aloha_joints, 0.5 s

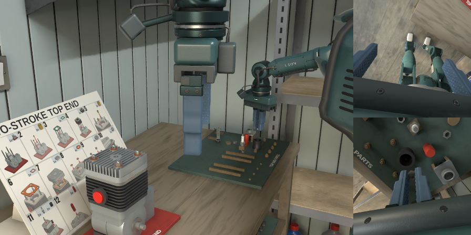R joints 107 108 -123 81 -93 73 -75, 226 -672 90, 0 -1 -100, 76 -65 1, 12. L joints 136 47 -115 119 122 -85 65, 357 178 359, 0 0 -100, 0 -100 0, 110. Torso joints 487. Base. Camera 307 642 516, 16 -94 -29, -99 -17 0
[2.382, 0.813, -2.006, 2.082, 2.127, -1.490, 1.126, 1.00, 1.876, 1.890, -2.150, 1.410, -1.629, 1.266, -1.302, 0.11, 0.487, 0.000, 0.000, 0.000]

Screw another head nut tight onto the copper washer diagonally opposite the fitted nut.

[2.385, 0.813, -2.004, 2.079, 2.131, -1.493, 1.124, 1.00, 1.877, 1.811, -2.043, 1.773, -1.684, 1.412, -1.390, 0.00, 0.486, 0.000, 0.000, 0.000]
